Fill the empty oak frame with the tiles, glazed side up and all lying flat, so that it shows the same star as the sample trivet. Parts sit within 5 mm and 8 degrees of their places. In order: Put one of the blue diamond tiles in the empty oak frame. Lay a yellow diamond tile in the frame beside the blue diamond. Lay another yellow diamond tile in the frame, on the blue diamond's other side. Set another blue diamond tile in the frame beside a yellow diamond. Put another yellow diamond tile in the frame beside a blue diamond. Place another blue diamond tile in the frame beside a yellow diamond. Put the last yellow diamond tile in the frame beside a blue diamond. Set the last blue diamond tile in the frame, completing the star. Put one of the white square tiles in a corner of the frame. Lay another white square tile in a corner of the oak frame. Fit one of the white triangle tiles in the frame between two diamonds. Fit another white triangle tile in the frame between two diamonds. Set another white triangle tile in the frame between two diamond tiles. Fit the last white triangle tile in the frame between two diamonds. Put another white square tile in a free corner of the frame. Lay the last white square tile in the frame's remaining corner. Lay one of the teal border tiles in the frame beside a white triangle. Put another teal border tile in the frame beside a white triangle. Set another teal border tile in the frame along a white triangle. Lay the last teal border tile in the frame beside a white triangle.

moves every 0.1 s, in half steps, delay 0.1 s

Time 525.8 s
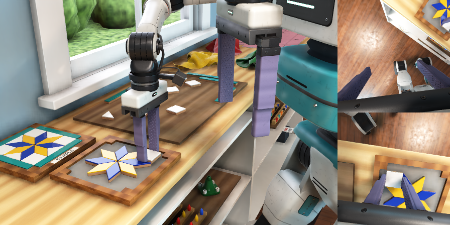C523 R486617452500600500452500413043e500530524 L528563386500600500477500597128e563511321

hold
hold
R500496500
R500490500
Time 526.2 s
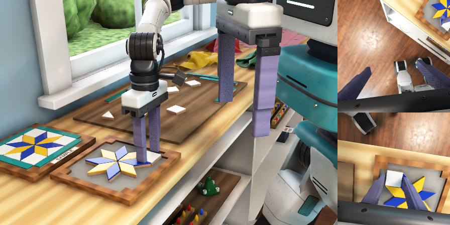C523 R486617452500600500452500413049e500530524 L528563386500600500477500597128e563511321

R502482509500502500505
R508476527500504500500
R513478549500504500500
R516486568500506500500
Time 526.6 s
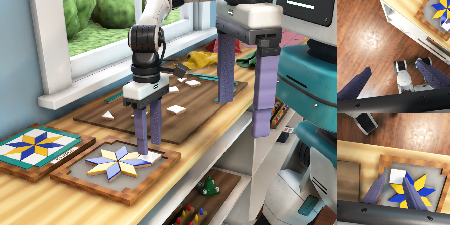C523 R487613456500600500450499413054e501528527 L528563386500600500477500597128e563511321

R517496581500508498500
R519500589500508498500
R522500592502508500500
R524500593502510500500
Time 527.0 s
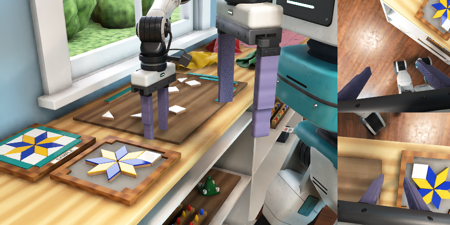C523 R491611474500600499445499416054e508526543 L528563386500600500477500597128e563511321

R522500594500510498500
R522500594500508498500
R522502592500508498500e570490567
R522502592502510500500
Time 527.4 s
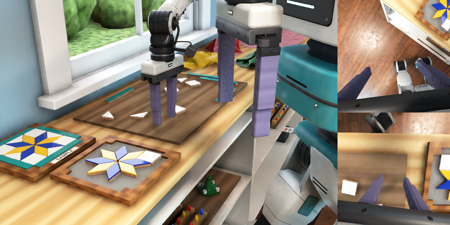C523 R496611495500600499440499420054e522526561 L528563386500600500477500597128e563511321

R520500592502510500500
R522500594502508499500
R521502590500508498500
R519506581500508500500
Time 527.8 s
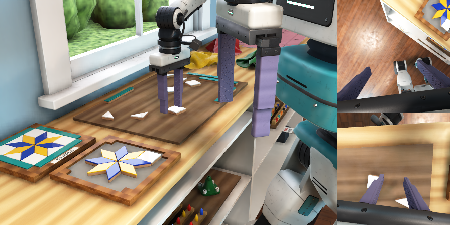C523 R500612515500600500434500425054e540525574 L528563386500600500477500597128e563511321

R515510564502506500500
R510516544
R504516524500502498500
hold
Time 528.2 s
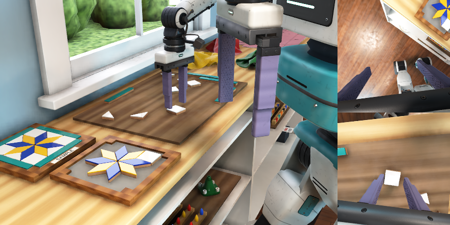C523 R503614528500600500432500427054e553525579 L528563386500600500477500597128e563511321

R500500502
hold
R500500500
R500506500
R500514500
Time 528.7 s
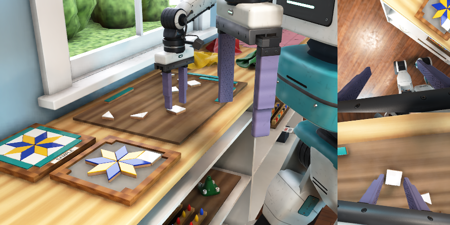C523 R503615528500600500431500427054e554525579 L528563386500600500477500597128e563511321

R500518500
R500516500
hold
R500502500
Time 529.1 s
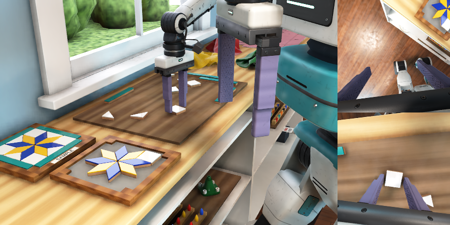C523 R503618528500600500431500427054e553525579 L528563386500600500477500597128e563511321

R500500500500500502484
hold
hold
hold
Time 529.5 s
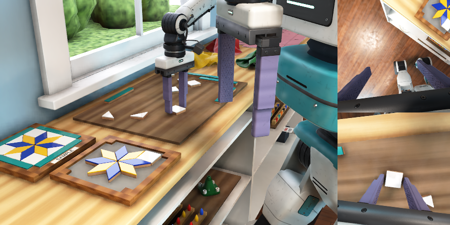C523 R503618528500600500431499427054e553525579 L528563386500600500477500597128e563511321

hold
hold
R500498500
R500488500500500500494
R497474497
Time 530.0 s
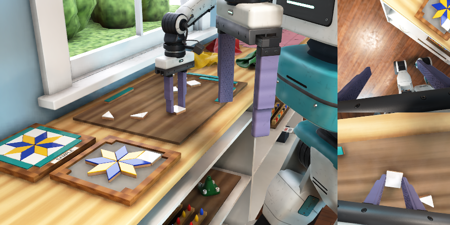C523 R503618528500600500431500427043e553525579 L528563386500600500477500597128e563511321

R488470483500498500500
R478474464500496498500
R464486446502494499500
R452496428500492500500
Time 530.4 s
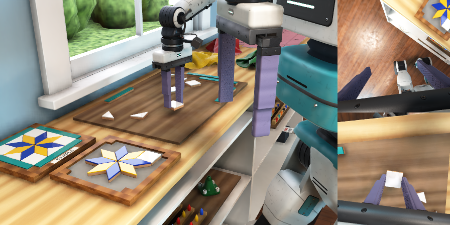C523 R501612524500600500432500426043e550525578 L528563386500600500477500597128e563511321

R444500418500490502500e405496452
R441500413500490502500e405496441
R442500411500490500500e409496434
R442500411498490500500
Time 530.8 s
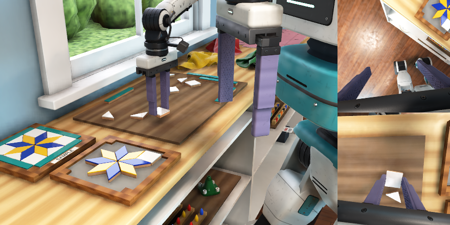C523 R489612507500600500437500422043e529525567 L528563386500600500477500597128e563511321

R440498411498490501500
R442500411500490502500
R442500411500490502500
R441500413500490502500
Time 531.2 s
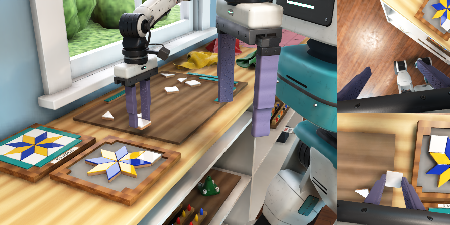C523 R476612488501600500444501417043e512525550 L528563386500600500477500597128e563511321

R446502419500490502500
R453504431500492502500
R465508450498494501500
R477512468498496501500
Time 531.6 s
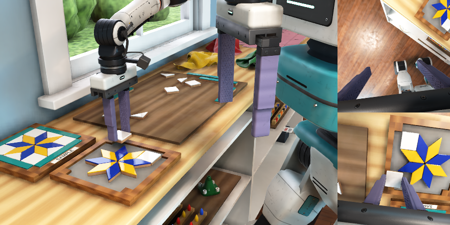C523 R465613470501600501450501414043e502527532 L528563386500600500477500597128e563511321

R489508485
hold
hold
hold
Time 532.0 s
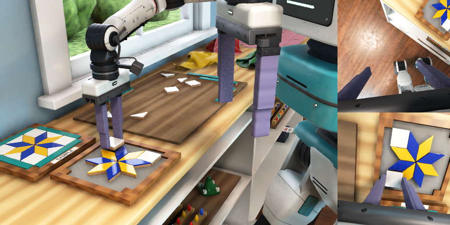C523 R462614465500600500451500413043e501529527 L528563386500600500477500597128e563511321

R500502502
R500504500
R502508500
R502510500
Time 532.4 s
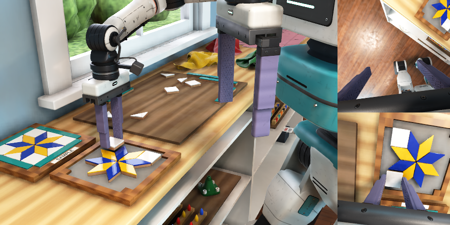C523 R462615465500600500451500413043e501529527 L528563386500600500477500597128e563511321

R500510500
R500506500
R502504499
hold
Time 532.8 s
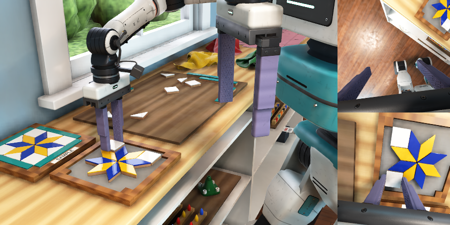C523 R462617465500600500451500413043e501530527 L528563386500600500477500597128e563511321

R500500500
hold
R500500500500500500510
R500500500500500500506
hold
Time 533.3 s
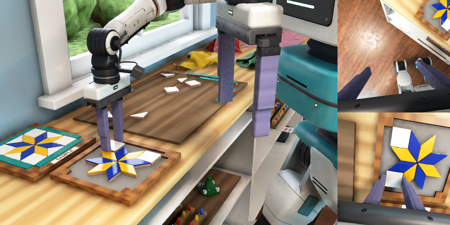C523 R462617465500600500451500413043e501530527 L528563386500600500477500597128e563511321

hold
R500498500
R500494500
R500488502500500500491
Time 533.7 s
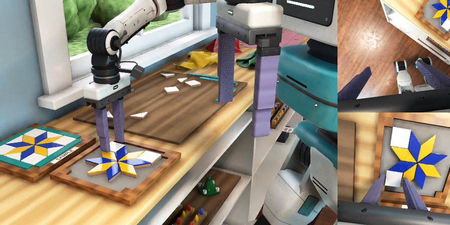C523 R462617465500600500451500413049e501530527 L528563386500600500477500597128e563511321

R496478517500506500500
R491472535500514500500
R488480557500520500500
R484494572500524500500e517488546
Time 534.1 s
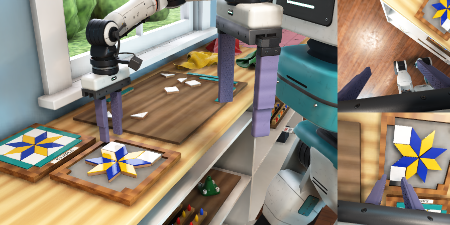C523 R461612471500600499445499416040e502528530 L528563386500600500477500597128e563511321

R482500582500528500500
R479500585500532500500
R480500588500532498500
R480500588500532498500
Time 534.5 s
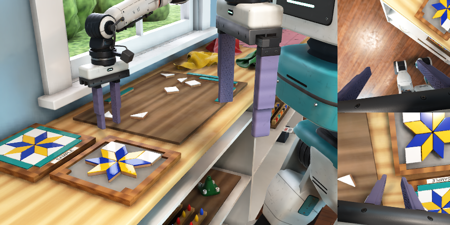C523 R456611489500600499428499431040e506526541 L528563386500600500477500597128e563511321

R480500590502532500500
R480500588502530500500
R480504580500528500500
R483508570500526500500
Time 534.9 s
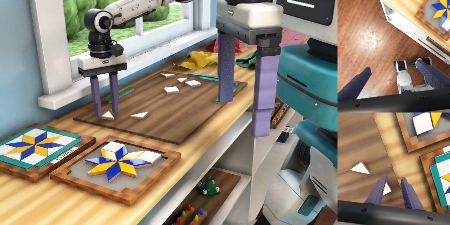C523 R452611508500600500414500449040e511526549 L528563386500600500477500597128e563511321

R487514550502518500500
R492518531502510500500
R496512516500506500500
hold
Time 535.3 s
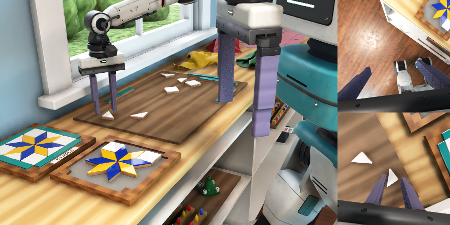C523 R450615518500600500408500460040e514528552 L528563386500600500477500597128e563511321

hold
hold
hold
R500510500
R500518500
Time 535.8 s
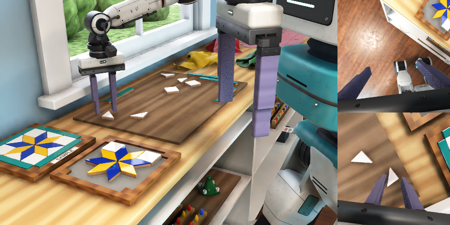C523 R450615518500600500408500461040e514528552 L528563386500600500477500597128e563511321

R500518500
R500512500
R500506500
hold
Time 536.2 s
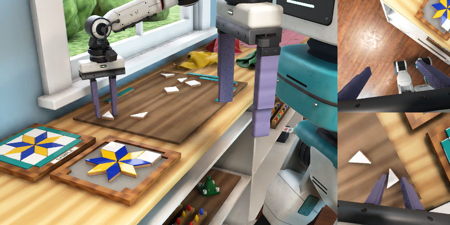C523 R450618518500600500408500461040e513529552 L528563386500600500477500597128e563511321

hold
R500500500500500500484
hold
hold
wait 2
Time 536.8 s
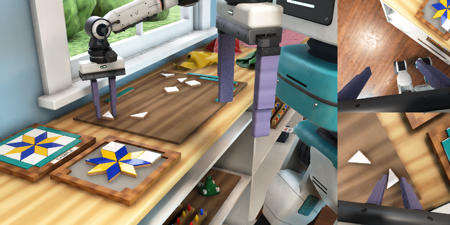C523 R450618518500600500408500461029e513529552 L528563386500600500477500597128e563511321

hold
R500492500500500500494
R500480500
R505472489500502500500
R511472472500508500500
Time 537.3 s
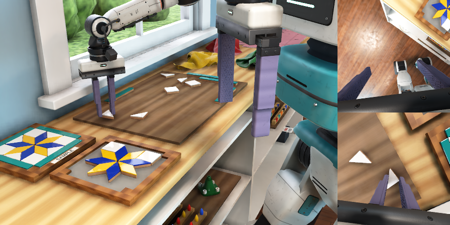C523 R450616518500600500408500461029e514529552 L528563386500600500477500597128e563511321

R520480451502516500500e495484495
R528490431500524500500e489486487
R533498416500528500500
R536500406500530500500
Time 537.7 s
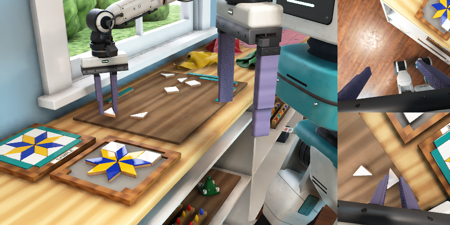C523 R454612508500600500404500472029e513526551 L528563386500600500477500597128e563510321

R538500404498532500500
R541500403499532498500
R539500402500532498500
R537500402500532500500
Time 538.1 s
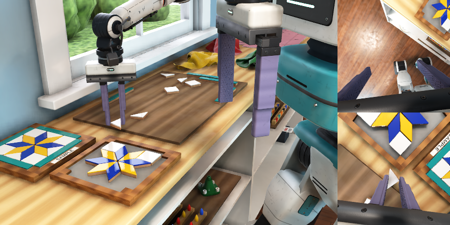C523 R462612487500600500400500495029e508526544 L528563386500600500477500597128e563511321

R536500404498534501500
R538500404498534500500e474498438
R538500404500532500500
R537500402500532500500
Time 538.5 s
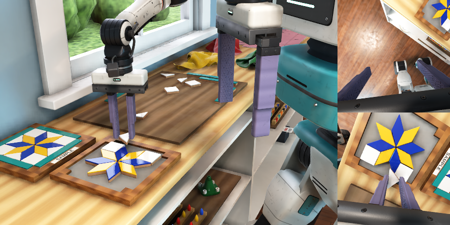C523 R470612466500600500402500520029e502526531 L528563386500600500477500597128e563510321

R537502408498530500500
R533502418498528500500
R527506435500524500500
R517512455500516500500
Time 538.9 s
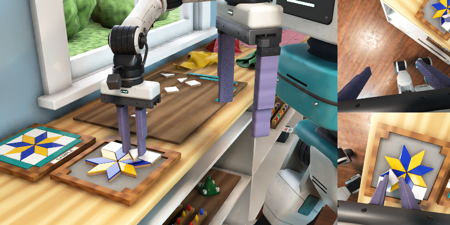C523 R478612446500600500409500541029e498528516 L528563386500600500477500597128e563510321

R509512473498508501500
hold
hold
hold
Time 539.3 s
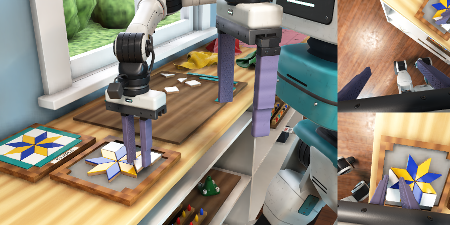C523 R481614439500600500413500549029e498529510 L528563386500600500477500597128e563510321

R502502500
R502504500
R501508502
R500510502
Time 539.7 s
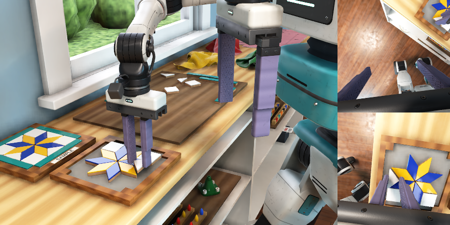C523 R481615439500600499413500549029e498530511 L528563386500600500477500597128e563510321

R498510500502502500500
R498506500
R498504501500500500500
hold
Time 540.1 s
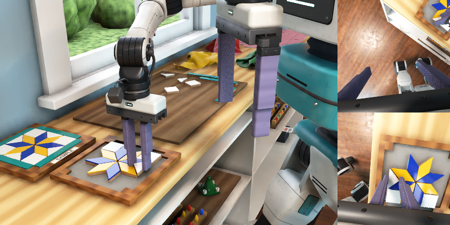C523 R481617439500600500413500549029e498530510 L528563386500600500477500597128e563510321

hold
hold
R500498500500500500510
R500498500500500500506
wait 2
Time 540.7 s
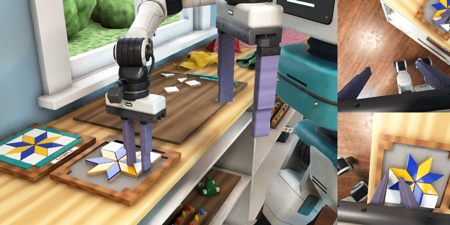C523 R481617440500600500413500549029e498531510 L528563386500600500477500597128e563510321

hold
hold
hold
R500496500
R501488502500500500505
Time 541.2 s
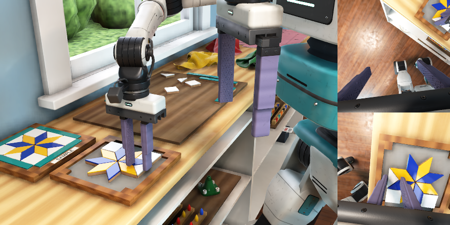C523 R481617440500600500413500549035e498531510 L528563386500600500477500597128e563510321

R499478520500504500500
R498474543500510500500
R495482569500514500500
R494492589500518500500
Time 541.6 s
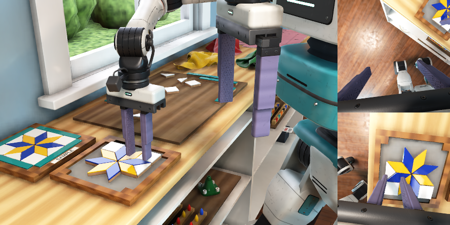C523 R480612446500600500415500553040e498528515 L528563386500600500477500597128e563510321

R495498602500522498500
R496500606500524498500e530486588
R496500608502524499500e537488590
R494500608502522500500e544494587
